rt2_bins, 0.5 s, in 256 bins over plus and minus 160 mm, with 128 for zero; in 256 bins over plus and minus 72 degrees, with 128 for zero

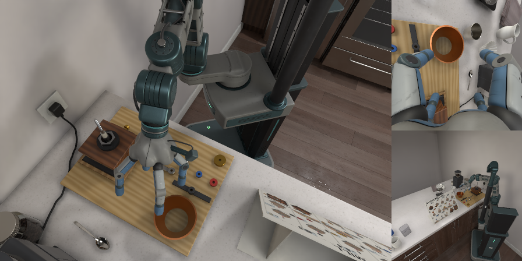R 433 427 1074, 23 44 -87, 96 1 27, 137, tips 0 -78 157, 78 0 158, 0 78 157, -78 0 157. Base. Camera 377 648 1699, -13 -49 -87, -97 24 1

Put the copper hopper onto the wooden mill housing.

0 109 160 99 104 141 128 36 128 128 128 128 128 128 128 128 128 128 128 128 128 128 128
